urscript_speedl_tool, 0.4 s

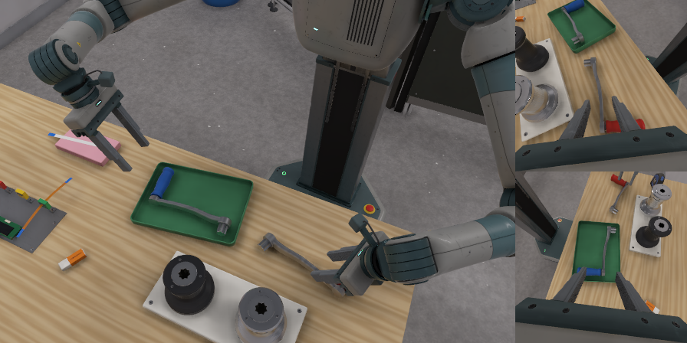R -291 722 603, 41 90 -15, -34 0 -94, 70. L 152 836 372, -39 86 33, 65 0 76, 52. Camera 905, 0 80 61, 100 0 0

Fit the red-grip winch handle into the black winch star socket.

speedl(in_tool([0.000, 0.000, 0.000, 0.00, 0.00, 0.00]), a=5) # right
rq_move(116) # right
speedl(in_tool([-0.003, -0.004, 0.110, 0.00, 0.00, 0.00]), a=5) # left
rq_move(176) # left
